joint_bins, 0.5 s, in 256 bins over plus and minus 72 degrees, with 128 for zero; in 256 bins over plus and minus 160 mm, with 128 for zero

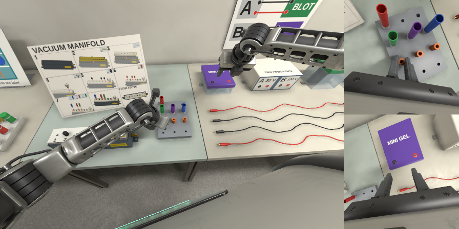R joints 73 71 -84 105 -122 67 61, 498 -388 165, 43 -16 -89, -35 -94 0, 50. L joints 43 11 -73 89 -148 66 23, 437 -85 37, 33 -37 -87, -75 -66 0, 15. Torso joints 474. Base. Head -18 54. Camera 109 -23 537, 56 -18 -81, -31 -95 0

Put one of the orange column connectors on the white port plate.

128 128 128 128 128 128 128 115 133 139 136 142 134 138 131 1 128 128 128 128 128 128
